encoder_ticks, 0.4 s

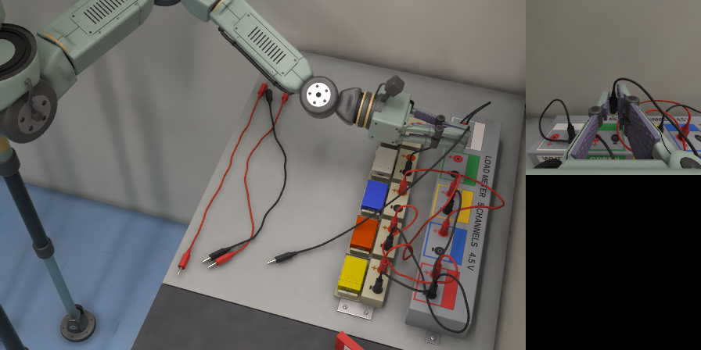R joints -54 101 110 100 25 -29 52, 968 -16 151, 94 -32 -7, -32 -95 0, 12. Torso joints 620. Base. Camera 621 -873 1084, 1 64 -77, 100 -2 -1
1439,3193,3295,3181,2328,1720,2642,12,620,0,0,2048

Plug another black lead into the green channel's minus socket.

1449,3141,3305,3161,2370,1713,2647,9,620,0,0,2048
